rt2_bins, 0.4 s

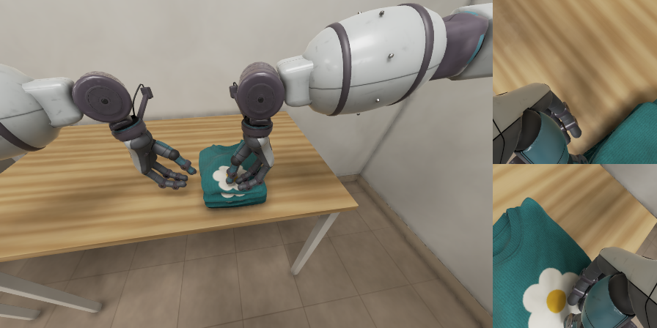R 577 -43 899, -9 61 -78, 13 -77 -62, 14, tips 21 41 153, 30 75 154, 5 75 155. L 624 103 898, -12 -74 -67, -10 -66 75, 28, tips 21 -34 154, 30 -82 154, 6 -82 155. Base. Head -10 42. Camera 257 -14 1248, 73 -13 -67, -17 -98 0

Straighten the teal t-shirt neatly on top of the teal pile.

0 128 128 128 128 128 128 222 128 128 128 128 128 128 129 128 128 160 133 126 120 129 137 188 128 128 128 128 126 128 128 126 128 128 128 128 128 128
